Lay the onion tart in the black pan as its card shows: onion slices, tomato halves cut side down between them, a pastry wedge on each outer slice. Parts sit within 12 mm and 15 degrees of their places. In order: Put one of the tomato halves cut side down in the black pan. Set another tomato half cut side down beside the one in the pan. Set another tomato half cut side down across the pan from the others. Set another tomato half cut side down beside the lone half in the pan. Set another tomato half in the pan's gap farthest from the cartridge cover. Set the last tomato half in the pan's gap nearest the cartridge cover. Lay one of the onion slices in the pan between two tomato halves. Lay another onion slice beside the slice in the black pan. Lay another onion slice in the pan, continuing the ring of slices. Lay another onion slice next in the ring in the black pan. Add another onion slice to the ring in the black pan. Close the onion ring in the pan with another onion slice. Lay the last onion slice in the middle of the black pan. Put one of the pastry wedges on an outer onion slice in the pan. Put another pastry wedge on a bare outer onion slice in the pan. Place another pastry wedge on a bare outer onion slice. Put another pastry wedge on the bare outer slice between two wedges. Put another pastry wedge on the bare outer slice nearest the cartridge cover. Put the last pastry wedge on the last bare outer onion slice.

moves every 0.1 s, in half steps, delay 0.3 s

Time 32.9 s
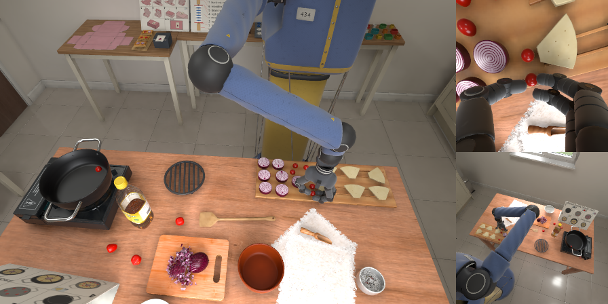C550 R578730391500600500591500458012t500479659i515517660m485512659e484590404

R416452508504492502500e426450530
R402466508504492502500e415462538
R398474510504492502500
R399472508502490501500
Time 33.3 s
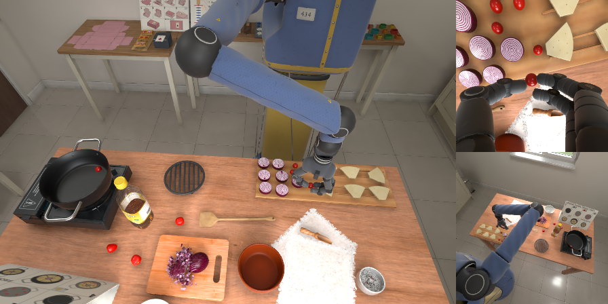C550 R568716391500600501593501463012t500480658i515517660m485512659e472579409

R398478510503490504500
R399478508503490504500e421474552
R398480510504490502500e426474555
R397480509504490502500t500503499i500495499m500499500e427478558
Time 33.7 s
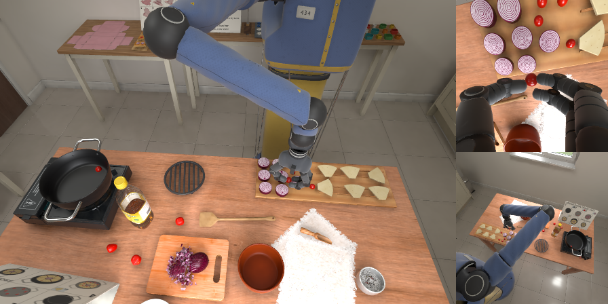C550 R546710393499600502595501469012t500480659i515517660m485512659e453573419

R397480509504488502500e428480561
R397480509504488502500e435484560
R396482511503488504500e433486564
R398482508503488504500e438490562
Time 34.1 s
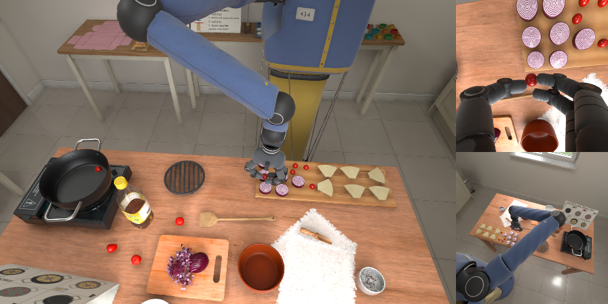C550 R523706394498600503597503477012t500479659i515517661m485512659e436567432

R398484510504488502500e446490561
R397484509504488502500e446488564
R399482508504488502500e453490561
R398484510504488502500e455492562
